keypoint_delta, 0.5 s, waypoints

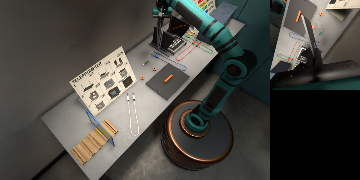R 165 693 945, -1 100 1, -100 -1 3, 4. Base. Camera 1058, 0 84 54, 100 0 0

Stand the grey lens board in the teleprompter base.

R599525696502499494513500502 B500500500
